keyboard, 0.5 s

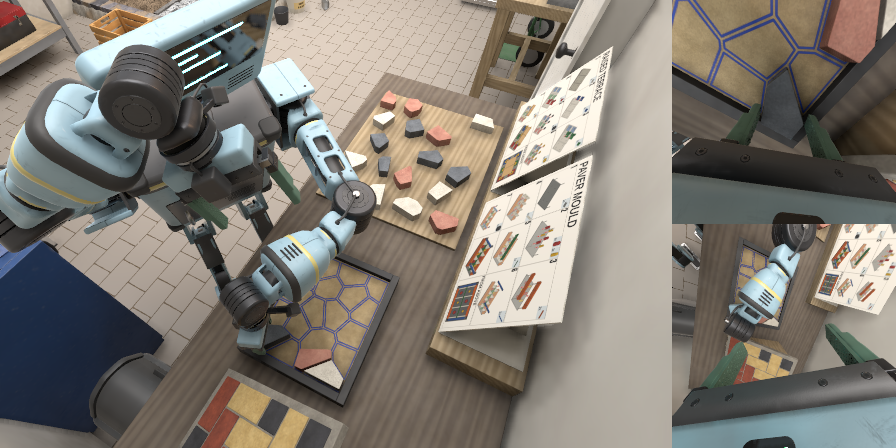R -121 431 320, 37 93 -1, 93 -36 11, 110. L -181 872 274, 0 100 0, -10 0 -100, 62. Base. Camera 927, -1 83 56, 100 1 0

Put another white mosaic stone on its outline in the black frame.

L> d37 r29 w9 k1 e4
